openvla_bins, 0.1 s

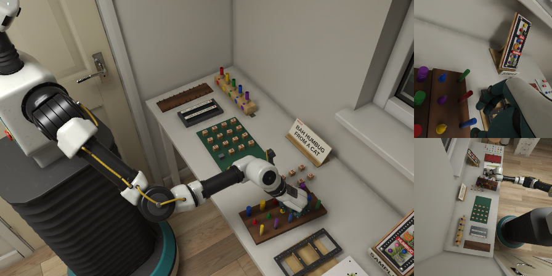R 277 232 1107, 7 68 73, 98 9 -17, 28, tips 15 25 124, 24 68 125, 6 68 125, -10 40 66, -22 39 59. Base. Camera 1850, -7 -67 -74

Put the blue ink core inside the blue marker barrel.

128 130 130 129 128 128 69 128 130 127 128 126 128 128 126 128 128 128 128 128 128 128 128 128 128
